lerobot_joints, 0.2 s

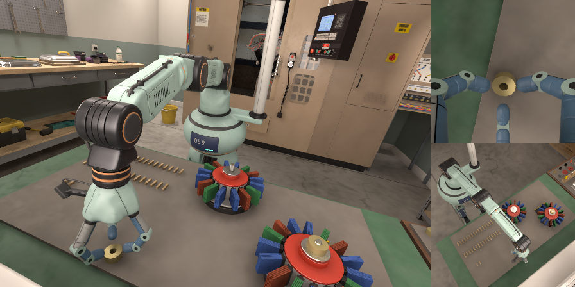R joints -6 70 27 -1 69 -159, 708 76 832, 10 1 -100, -96 25 -9, 38, tips 0 -27 132, 24 14 133, -24 14 133. Torso joints 253. Base. Camera 939 325 1208, -88 -26 -40, -33 94 11
{"j1.pos": -5.9, "j2.pos": 69.6, "j3.pos": 26.5, "j4.pos": -1.0, "j5.pos": 69.3, "j6.pos": -159.5, "grip.pos": 27, "thumb_x.pos": 0.0, "thumb_y.pos": -26.8, "thumb_z.pos": 132.5, "index_x.pos": 23.8, "index_y.pos": 13.7, "index_z.pos": 132.8, "middle_x.pos": -23.9, "middle_y.pos": 13.7, "middle_z.pos": 132.9, "t1.pos": 253.3, "forward.pos": 0.0, "left.pos": 0.0, "turn_left.pos": 0.0}

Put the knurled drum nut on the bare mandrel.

{"j1.pos": -5.9, "j2.pos": 70.8, "j3.pos": 26.3, "j4.pos": -1.0, "j5.pos": 68.3, "j6.pos": -159.5, "grip.pos": 21, "thumb_x.pos": 0.0, "thumb_y.pos": -23.4, "thumb_z.pos": 132.4, "index_x.pos": 19.3, "index_y.pos": 11.2, "index_z.pos": 132.7, "middle_x.pos": -18.9, "middle_y.pos": 11.2, "middle_z.pos": 132.9, "t1.pos": 253.3, "forward.pos": -0.2, "left.pos": -0.2, "turn_left.pos": 0.0}
